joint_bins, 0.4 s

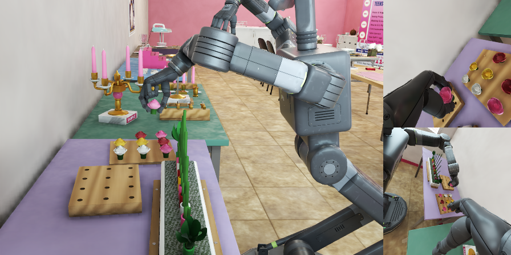R joints 37 110 15 110 145 -89 -27, 291 -330 397, 0 0 -100, 50 86 0, 96, tips 15 -12 123, 21 106 124, 4 106 125, -13 107 122, -28 104 102. L joints 119 20 -100 104 63 -90 78, 539 56 195, 8 27 -96, -100 3 -8, 21, tips 15 -26 124, 24 -64 126, 6 -60 125, -10 -42 58, -22 -41 53. Torso joints 181. Base. Camera 385 1259 501, 2 -96 -29, -100 -3 3

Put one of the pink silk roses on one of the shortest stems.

128 128 128 127 128 128 128 255 128 128 128 128 128 128 128 128 128 128 128 128 128 128 128 161 146 107 178 153 95 175 17 128 128 128 128 128 128 128 128 128 128 128 128 128 128 128 127 128 128 128
